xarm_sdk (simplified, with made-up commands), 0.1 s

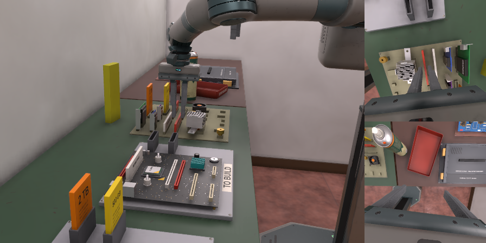R 475 -297 270, 0 0 -100, 0 -100 0, 128. L 570 275 54, -1 0 -100, 99 13 -1, 18. Base. Camera 265 1342 411, 25 -91 -33, -96 -27 3
right.set_servo_cartesian([474.5, -297.0, 270.2, -180.0, 0.1, 0.0])
right.set_gripper_position(850)
left.set_servo_cartesian([569.8, 274.8, 54.2, -179.7, 0.1, 97.4])
left.set_gripper_position(123)
base.move(0.0, 0.0, 0.0)

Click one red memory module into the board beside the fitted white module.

right.set_servo_cartesian([474.7, -297.1, 270.1, -180.0, 0.2, 0.0])
left.set_servo_cartesian([570.2, 275.3, 40.7, -179.9, -0.1, 97.4])
